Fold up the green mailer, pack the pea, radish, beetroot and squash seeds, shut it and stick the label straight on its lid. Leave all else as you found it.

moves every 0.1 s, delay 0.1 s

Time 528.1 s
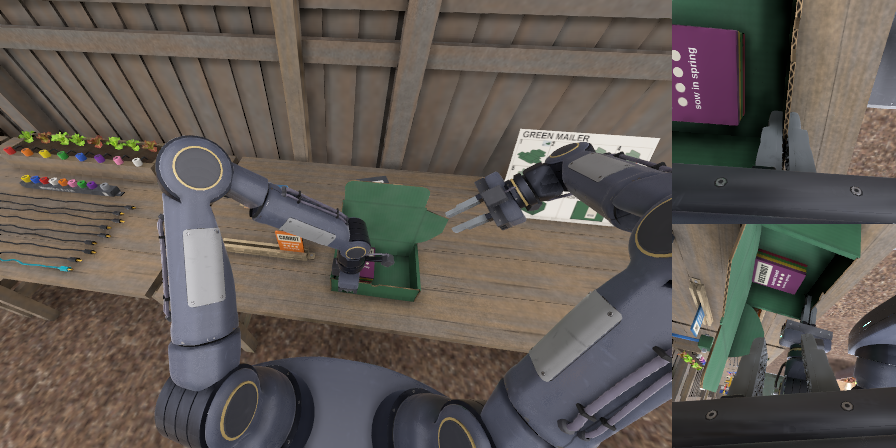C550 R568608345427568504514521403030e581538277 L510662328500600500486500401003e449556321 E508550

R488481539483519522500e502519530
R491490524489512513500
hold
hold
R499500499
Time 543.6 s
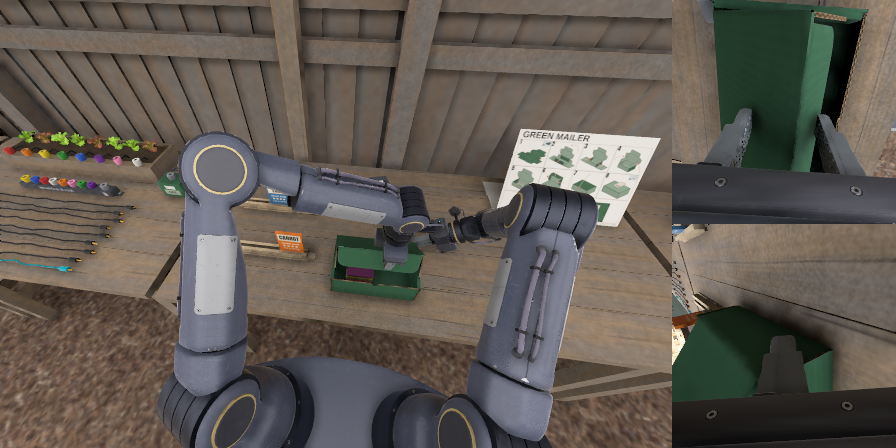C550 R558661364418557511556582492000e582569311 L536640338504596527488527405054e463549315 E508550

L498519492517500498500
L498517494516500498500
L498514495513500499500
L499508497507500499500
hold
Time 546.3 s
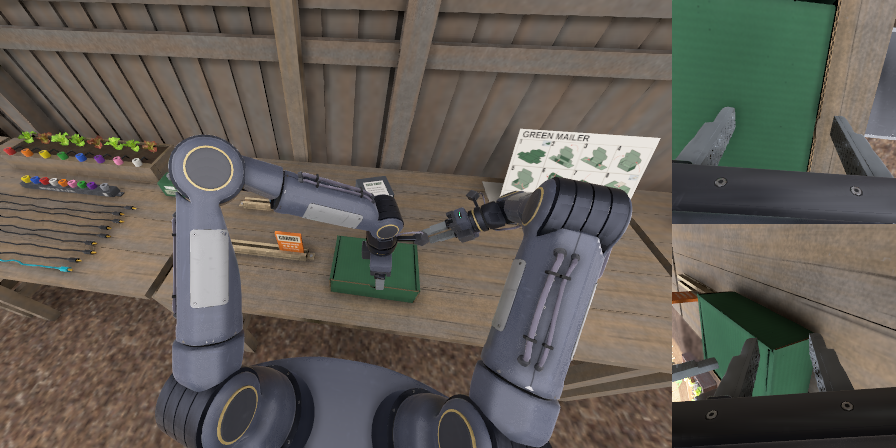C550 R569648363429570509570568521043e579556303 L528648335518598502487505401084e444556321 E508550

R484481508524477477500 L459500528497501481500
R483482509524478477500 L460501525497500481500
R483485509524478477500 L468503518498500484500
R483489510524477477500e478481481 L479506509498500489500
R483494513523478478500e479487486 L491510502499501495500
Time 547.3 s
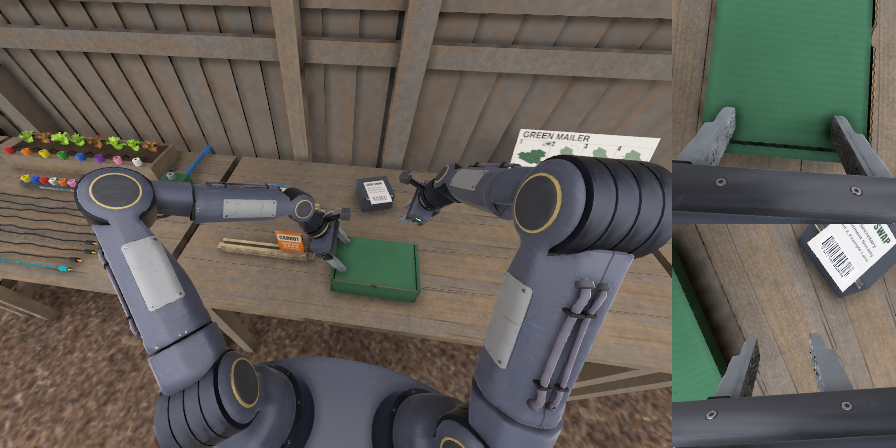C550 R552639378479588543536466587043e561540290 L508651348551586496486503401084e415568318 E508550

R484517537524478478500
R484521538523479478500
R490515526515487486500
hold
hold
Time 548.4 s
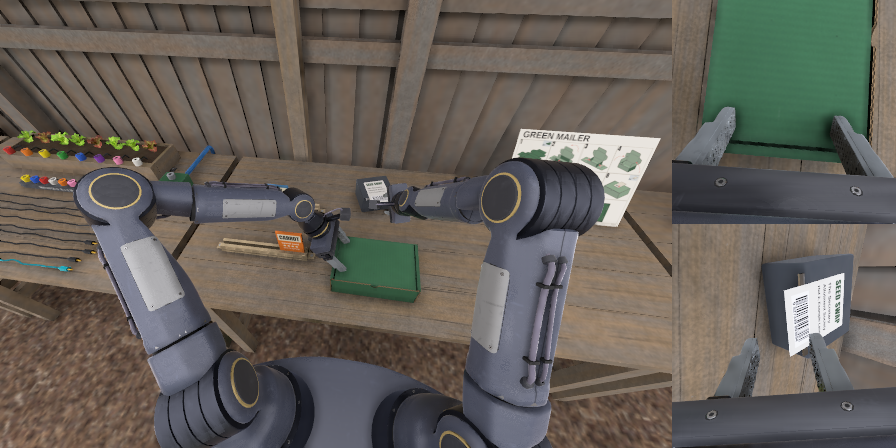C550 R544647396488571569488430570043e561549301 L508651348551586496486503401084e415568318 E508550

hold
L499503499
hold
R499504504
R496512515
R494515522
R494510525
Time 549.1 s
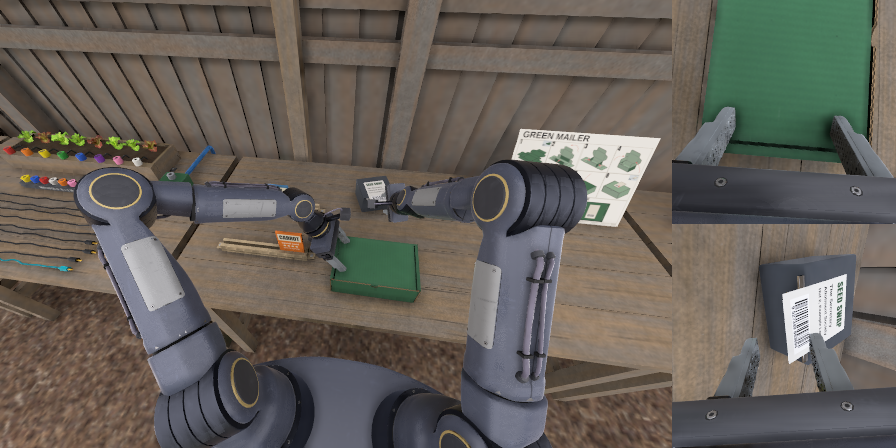C550 R543650400488571569488430570043e560552304 L508651348551586496486503401084e415568318 E508550

R496501520
R497496514
R499494506
R499496502
hold
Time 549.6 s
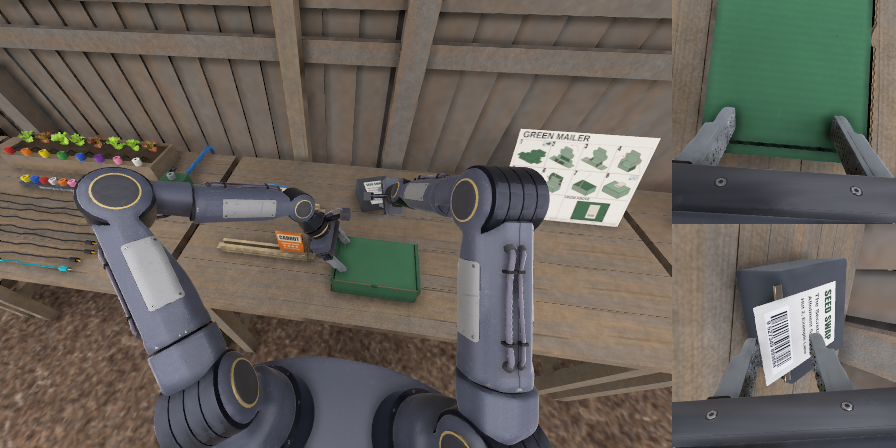C550 R541651408488571569488430570043e556557309 L508651348551586496486503401084e415568318 E508550

hold
R500499499501499500460
R500499499500499500460
R501499499500500500460
hold
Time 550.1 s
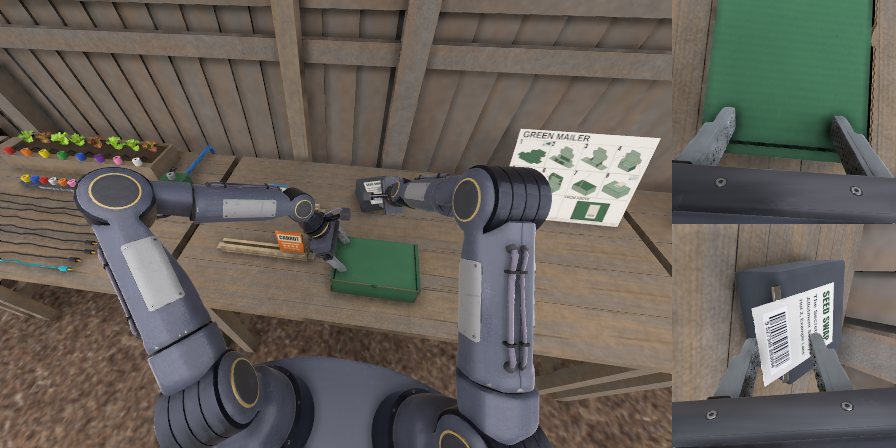C550 R541651408487572569487430570030e556557309 L508651348551586496486503401084e415568318 E508550

R500499501501500500470
hold
hold
hold
hold
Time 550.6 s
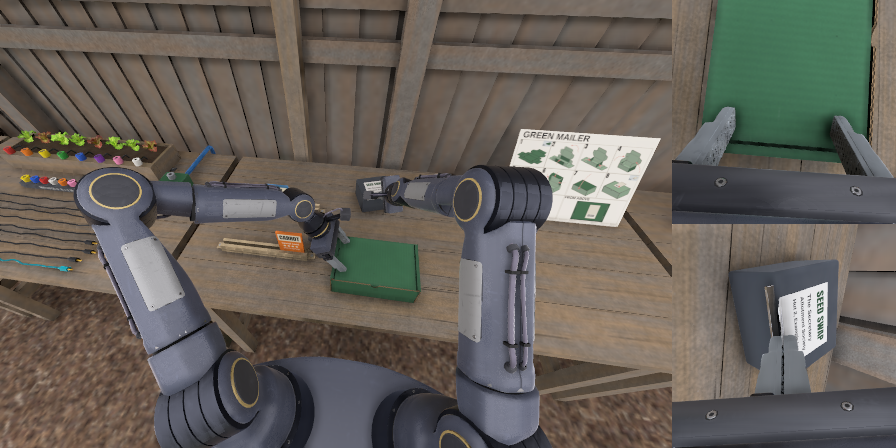C550 R541649409487570570487428569000e557557309 L508651348551586496486503401084e415568318 E508550

hold
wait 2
R501501496e502500500
R501493495e503495496
R502481493e501489490
R502466491e500481483
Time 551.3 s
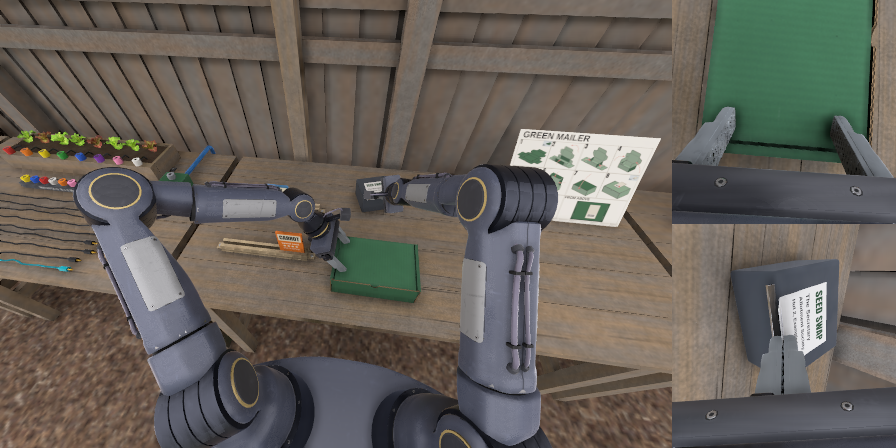C550 R541646408487571570487429569000e558555307 L508651348551586496486503401084e415568318 E508550

R502460487499501500500e500476477
R502465482499502500500e496476476
R502473475500505500500e488477473
R499481464500509500500
R495485453500512500500
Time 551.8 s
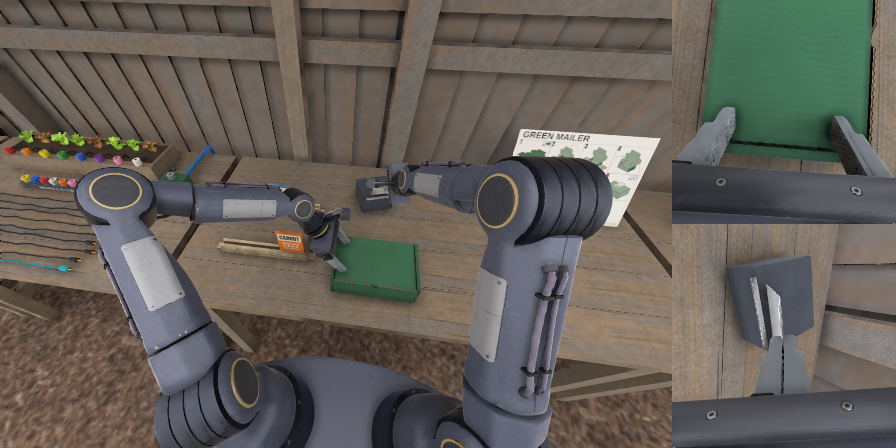C550 R542631396492571570492430571000e553542292 L508651348551586496486503401084e415568318 E508550

R492489447500513500500
R490492446500513499500
R489494447500512499500
R489496447500511500500
R489499446500508500500
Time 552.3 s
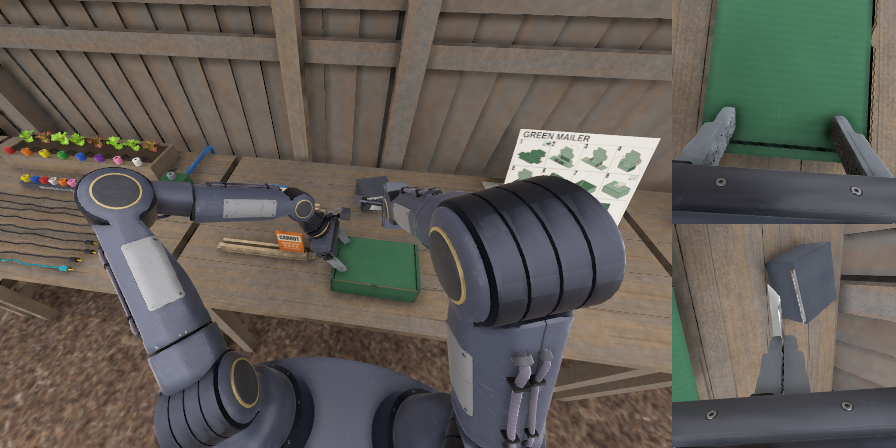C550 R537627372506571570506429571000e533535273 L508651348551586496486503401084e415568319 E508550

R489501446500505500500
R488504446500503500500
R488506451
R492505470
R497502488
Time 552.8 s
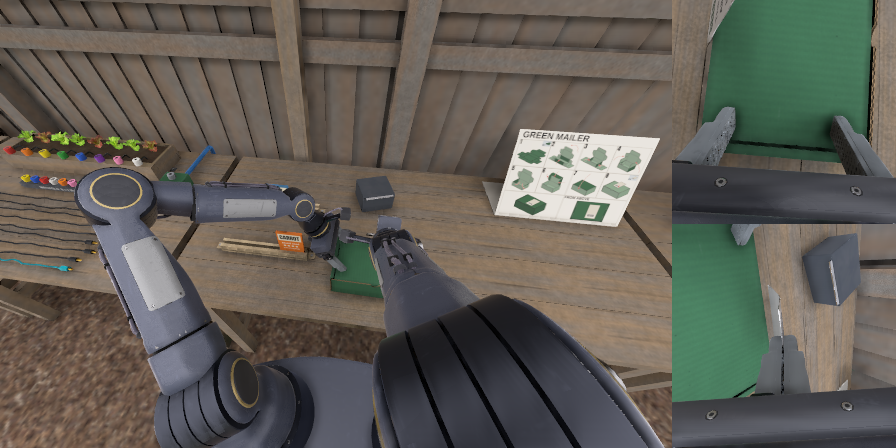C550 R531628346510571570511429570000e519534247 L508651348551586496486503401084e415569319 E508550

hold
hold
hold
hold
hold
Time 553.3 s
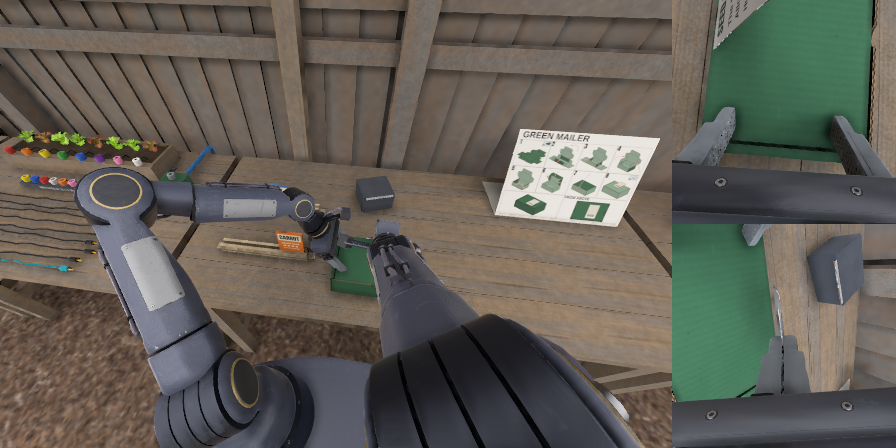C550 R531628345510571570511430570000e518534247 L508651348551586496486503401084e415568319 E508550

R500506501
R500512500
R500514493
R499514484
R497514481
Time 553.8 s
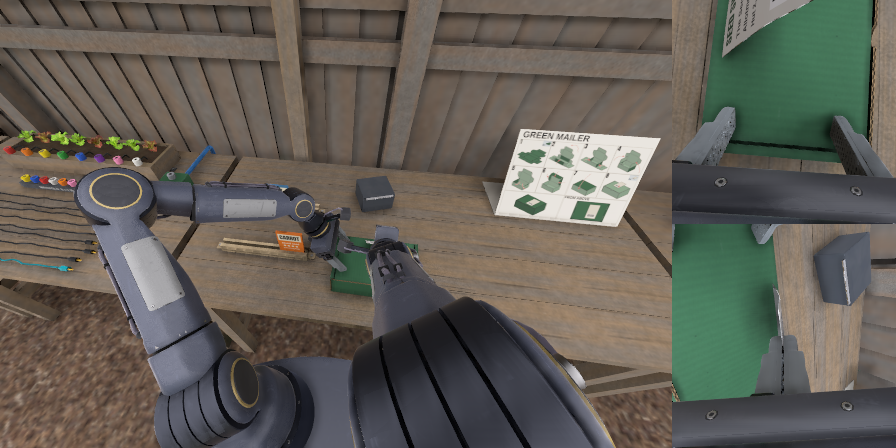C550 R531634343510571570511430570000e516536248 L508651348551586496486503401084e415568319 E508550

R497516482e494503500
R498519485e496502507
R499520488e496503512
R500519491e495504514
R500518493e494505515
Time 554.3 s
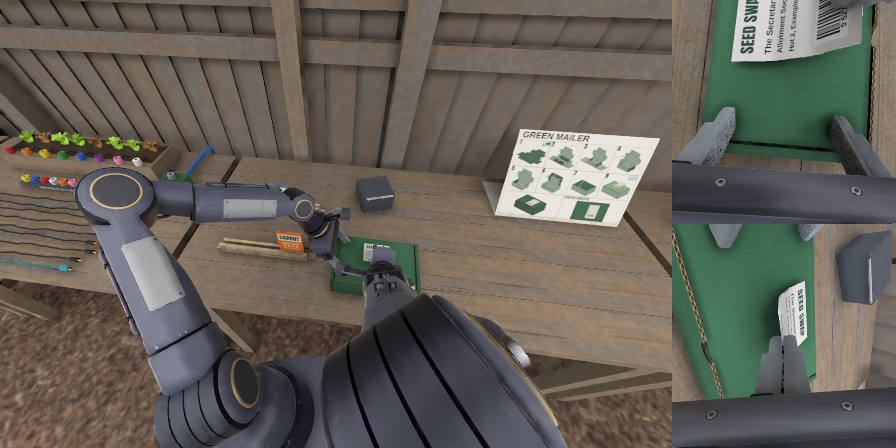C550 R530644336511571570511429570000e513538252 L508651348551586496486503401084e415568319 E508550

R500515496e495505514
R500512497500500500514e497504512
R500506498e499502507
Re500500503
hold
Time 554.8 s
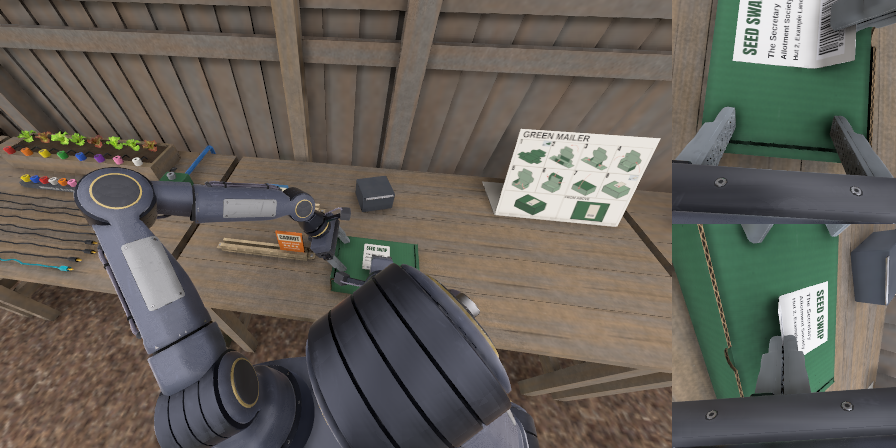C550 R529649335511571570511429570000e511539257 L508651348551586496486503401084e415568319 E508550

hold
hold
R500499498500500500514
R500498493
R499497487499500500510
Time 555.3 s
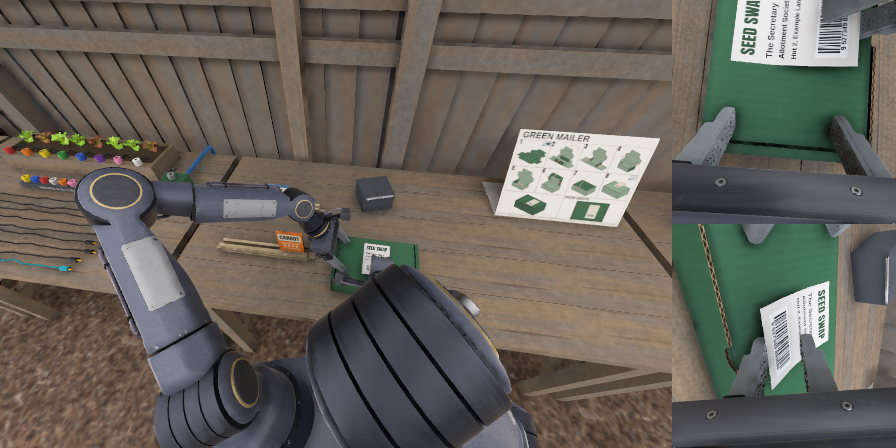C550 R529649334511571570511430570028e511539256 L508651348551586496486503401084e415568319 E508550

R498495485497500500500
R498495486494500501510
R499493491491500502500
R500492495490500502500
R501494498493500501500
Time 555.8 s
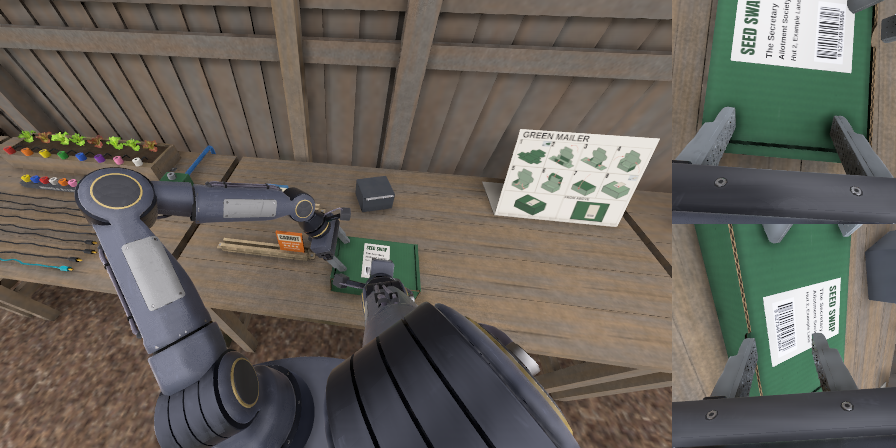C550 R528646329509579561512438578048e516536248 L508651348551586496486503401084e415569319 E508550

hold
hold
hold
R500500509487500502500
R501501519473500504500e517497539
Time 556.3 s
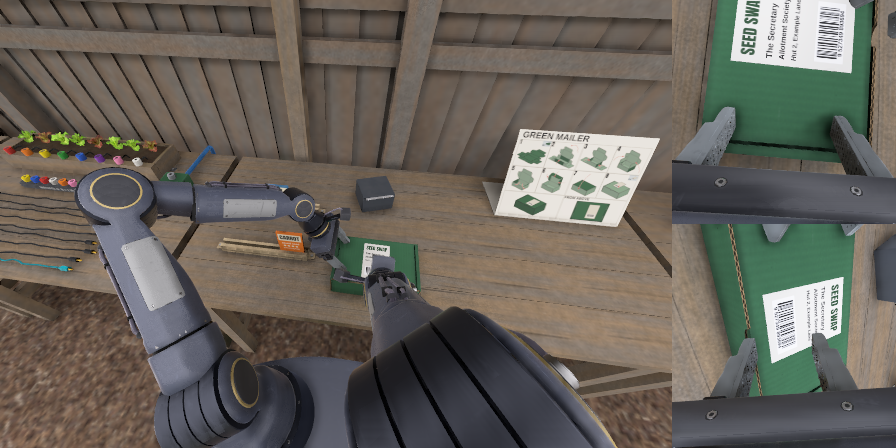C550 R528645330508584554512445583048e518535250 L508651348551586496487504401084e415569319 E508550

R504502524466500505500
R505505521467500505500
R504511515473500504500
R503518510480500504500
R500519504489500502500
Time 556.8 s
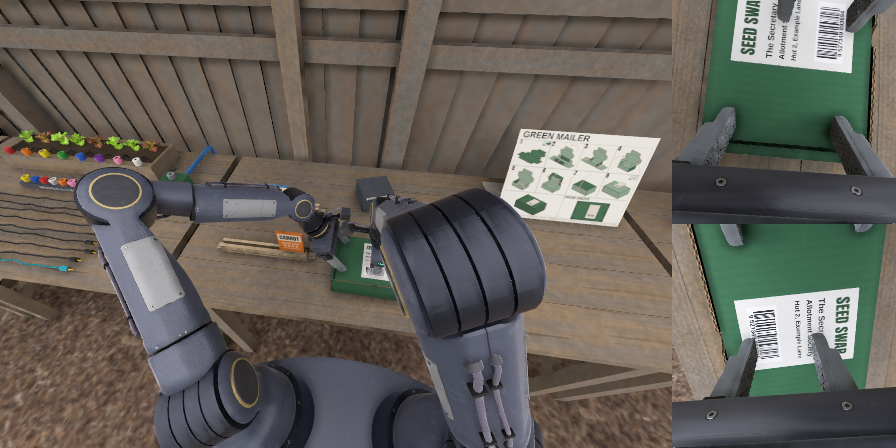C550 R530649339502600508515491599048e524538273 L508651348551586496487503401084e415568318 E508550

R500516501
R500507499
R501502499
R501497500e498501499
R501493502e498500499
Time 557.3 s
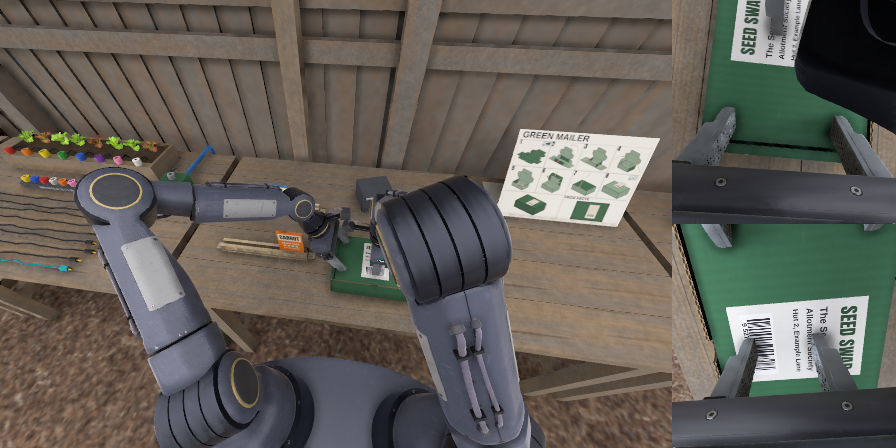C550 R530653341501600503515497599048e524542281 L508651348551586496487503401084e415568319 E508550

R502493512e499503506
R504496521e501507514
R504505517e500510516
R502510507e499508511
R500508501e498505507
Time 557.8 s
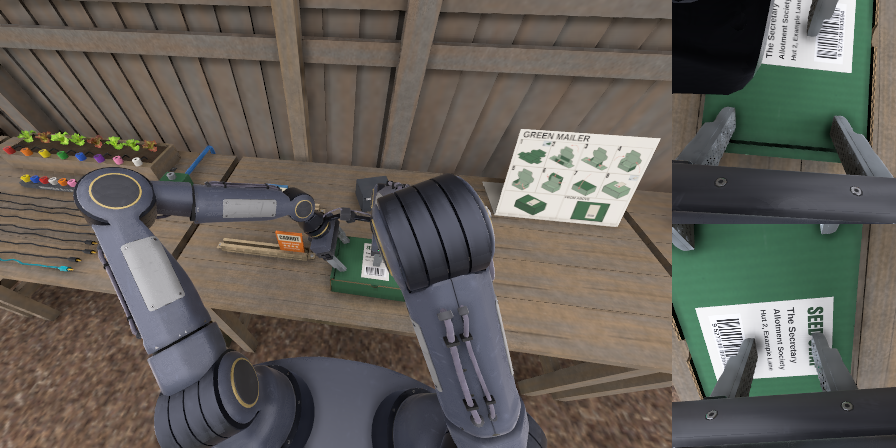C550 R531652347501600502515498599047e523544285 L508651348551586496487503401084e415568318 E508550

hold
R500505500
hold
R500502499 L499501498
R500484499 L497488498
R501465499 L494473499e494489488
R507457496502500500500 L492465499502499503500e496483484
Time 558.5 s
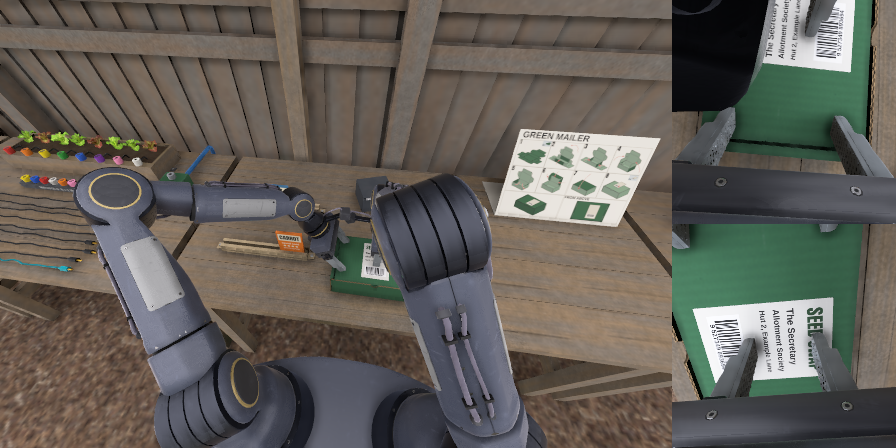C550 R531651347501600502515498599048e524544284 L507650348550586496487503401084e414568317 E508550

R514463492504500500500 L489469499503499506500
R526469488504500500500 L487474499504499510500
R536473484504500499500e522483474 L484478499505500511500
R543478481504500499500e524484475 L481480497505499512500
R546482479504500499500e528485476 L476481495505499513500
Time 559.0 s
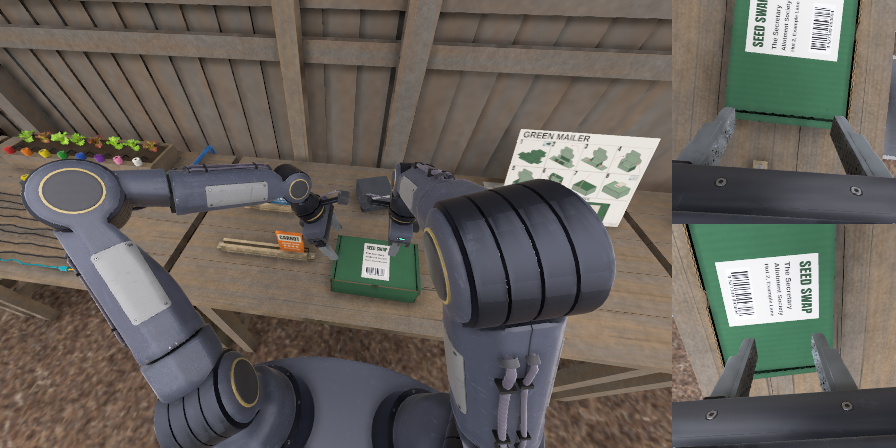C550 R543631342501600509515491598048e535532268 L500634348538593502487508401084e415554305 E508550

R547487479503500499500e530488479 L473483494505499513500
R548490479502500499500e531491479 L470485494505499513500
R548492479502500499500e531493480 L466487493505499513500
R549494479503500500500e532494480 L463489491505500513500
R548496478 L461492491505500512500
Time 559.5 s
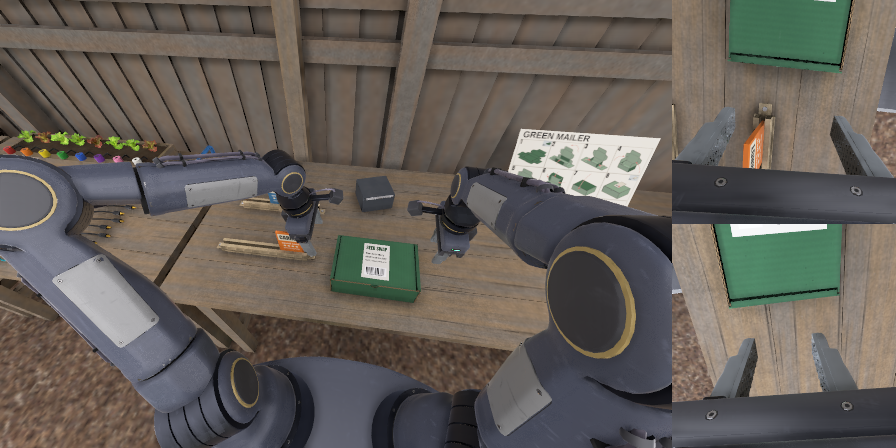C550 R565625333502599514515486598048e549528259 L486627346518598511487513402084e416545294 E508550

R545498480502500499500 L462494491505499511500
R529499487 L476497494503499507500
hold
L499500500500500501500
L500500500
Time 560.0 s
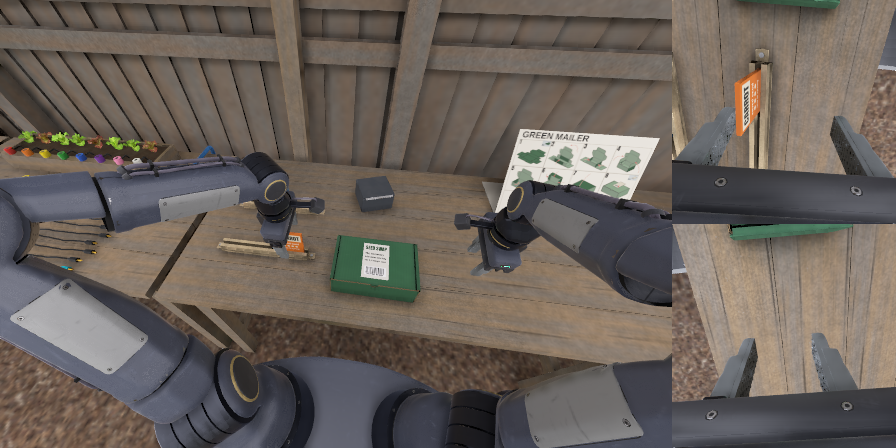C550 R582625326502599517514483598048e561527252 L472624343503598517485517403084e417539282 E508550

hold
hold
hold
L501499499
R499499499
L501499498
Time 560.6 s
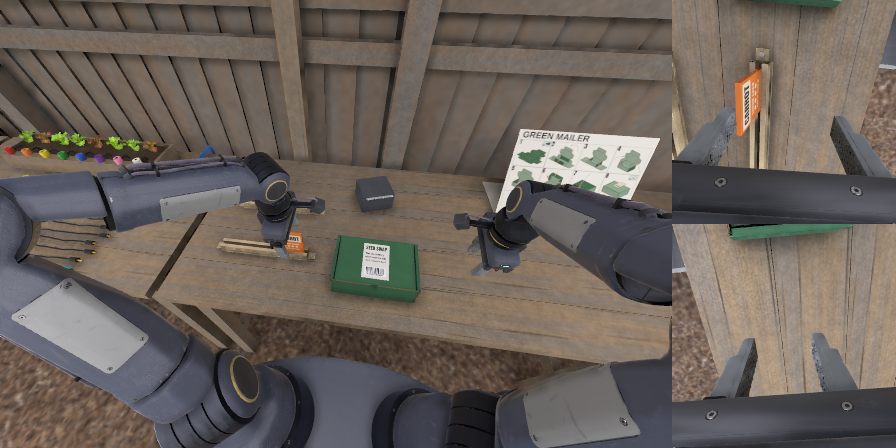C550 R582625326503599516515483598048e560527252 L472624343503598517485517403084e418539282 E508550

hold
hold
hold
hold
hold
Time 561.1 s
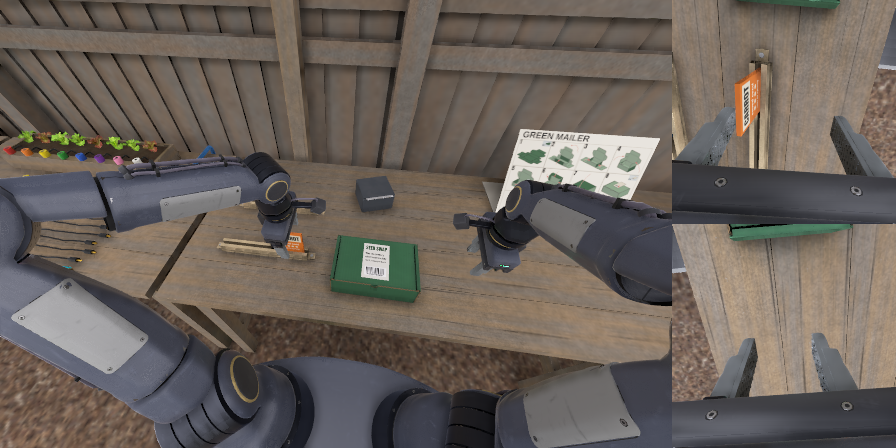C550 R582624326503599516515483598048e560527252 L472624343503598517485517403084e418539282 E508550

hold
hold
hold
hold
hold
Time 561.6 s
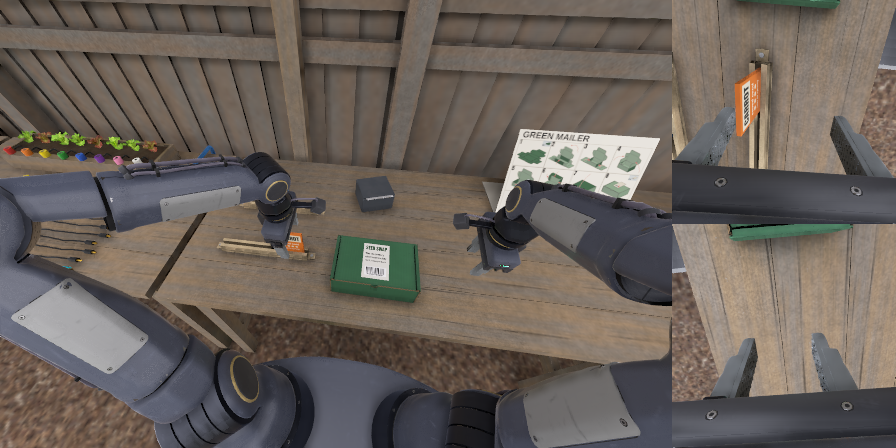C550 R582624326503599516515483598048e560527252 L472624343503598517485517403084e418539282 E508550

done
